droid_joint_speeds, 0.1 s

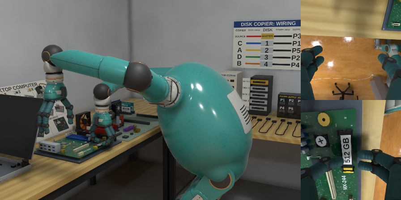R joints 126 -3 -79 70 -90 87 105, 351 243 26, 7 -3 -100, -99 9 -7, 24, tips 0 -21 129, 12 19 131, -12 20 131. L joints 114 130 -77 103 -71 100 -94, 324 561 197, 0 0 -100, -9 -100 0, 108, tips 0 63 146, 12 -62 146, -12 -62 146. Torso joints 377. Base. Camera -416 1470 500, 39 -90 -19, -92 -40 -1

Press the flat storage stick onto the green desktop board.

[-0.02, 0.05, -0.01, 0.14, -0.01, -0.01, 0.09, 0.82, 0.000, 0.000, 0.000, 0.000, 0.000, 0.000, 0.000, 0.000, 0.000, 0.00, 0.00, 0.00, 0.00, 0.00, 0.00, 0.00, 0.14, 0.000, 0.000, 0.000, 0.000, 0.000, 0.000, 0.000, 0.000, 0.000, 0.000, 0.000, 0.000, 0.00]
